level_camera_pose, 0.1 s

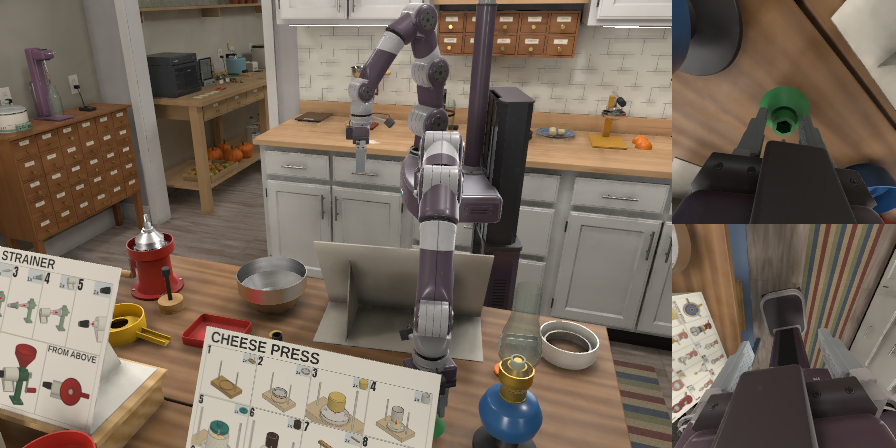R 72 483 1564, 0 100 0, 8 0 100, 94. L 172 772 809, 0 100 1, -98 0 -21, 47. Base. Camera 1588, -1 40 91, 100 1 0
R518621641500600500508500600094 L543693452500600501402500479047 B500500500

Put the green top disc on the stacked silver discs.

L543693452500600501402500479007
